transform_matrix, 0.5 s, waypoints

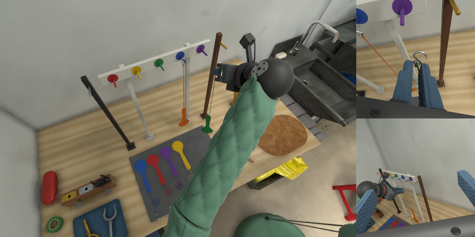R 291 -501 762, 100 5 -7, 5 -100 -3, 110. L 724 -321 483, 64 -48 -60, -75 -57 -34, 10. Camera 640 105 902, 25 -44 -86, -89 -45 -3
right matrix: 0.073 0.051 0.996 0.291 -0.024 -0.998 0.053 -0.501 0.997 -0.028 -0.072 0.762; gripper: 0.110
left matrix: 0.181 -0.746 0.642 0.724 -0.661 -0.575 -0.482 -0.321 0.728 -0.337 -0.597 0.483; gripper: 0.010

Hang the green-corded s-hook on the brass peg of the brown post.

right matrix: 0.072 0.052 0.996 0.291 -0.024 -0.998 0.053 -0.501 0.997 -0.027 -0.071 0.762
left matrix: 0.331 -0.662 0.673 0.699 -0.398 -0.744 -0.536 -0.382 0.856 -0.091 -0.509 0.490; gripper: 0.000
